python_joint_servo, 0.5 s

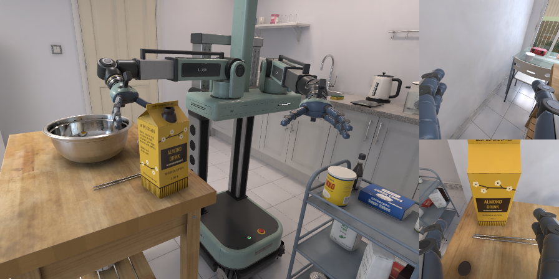R joints 88 90 117 58 -98 -7, 272 -668 170, 84 16 -52, 21 -98 4, 126, tips 0 -75 145, 12 74 147, -12 74 147. L joints -35 87 133 61 -22 26, 642 -338 208, 56 -79 -23, -81 -58 0, 126, tips 0 75 146, 12 -74 146, -12 -74 147. Torso joints 684. Camera 985 -902 386, -77 53 -36, 56 83 5
right.servo_j([1.538, 1.579, 0.117, 1.017, -1.712, -0.122])
right.gripper.move(0.126)
right.move_thumb(0.000, -0.075, 0.145)
right.move_index(0.012, 0.074, 0.147)
right.move_middle(-0.012, 0.074, 0.147)
left.servo_j([-0.604, 1.518, 0.133, 1.069, -0.388, 0.452])
left.gripper.move(0.126)
left.move_thumb(0.000, 0.075, 0.146)
left.move_index(0.012, -0.074, 0.146)
left.move_middle(-0.012, -0.074, 0.147)
torso.move(0.684)

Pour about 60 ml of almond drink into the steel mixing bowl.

right.servo_j([1.557, 1.539, 0.126, 1.160, -1.717, -0.097])
left.move_thumb(0.000, 0.075, 0.145)
left.move_index(0.012, -0.074, 0.147)
